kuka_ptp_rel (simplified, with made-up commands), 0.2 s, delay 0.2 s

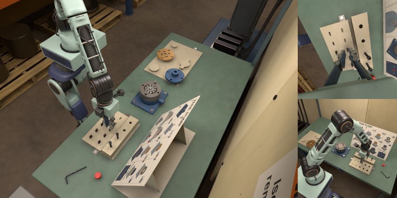R joints 36 36 6 113 -7 31 -115, 411 -233 59, 0 0 -100, 100 -1 0, 16. Torso joints 439. Base. Camera 809 -616 924, -29 55 -78, 86 51 4

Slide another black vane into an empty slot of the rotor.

PTP_REL {A1 -0.12, A2 0.46, A3 -0.08, A4 0.00, A5 -0.10, A6 -0.48, A7 0.14}
